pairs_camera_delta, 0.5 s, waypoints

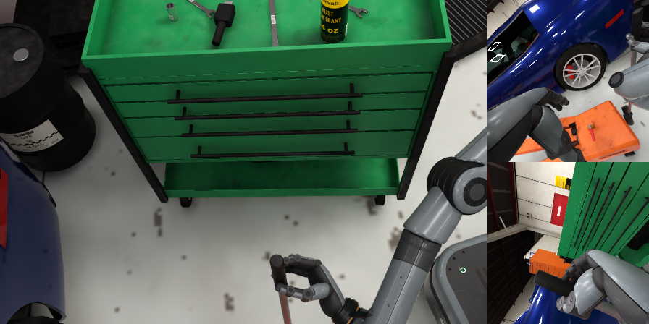R 78 231 1050, -97 -14 -21, -3 -77 63, 27, tips 16 22 124, 25 66 125, 6 65 124, -14 63 121. L 316 440 847, 12 48 87, 95 -31 4, 96, tips 17 13 122, 29 -106 123, 6 -107 125, -18 -107 121. Camera 1907, -12 -48 -87

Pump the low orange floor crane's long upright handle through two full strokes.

R: position x=+20 y=+5 z=+4 rotation rx=+0.0 ry=+0.0 rz=-0.2 grip=+35 thumb thumb_x=+1 thumb_y=-15 thumb_z=+0 index index_x=+2 index_y=+20 index_z=+0 middle middle_x=+0 middle_y=+21 middle_z=+0 ring ring_x=-2 ring_y=+26 ring_z=-1 | L: position x=+0 y=+0 z=+1 rotation rx=+0.1 ry=+0.1 rz=+0.1
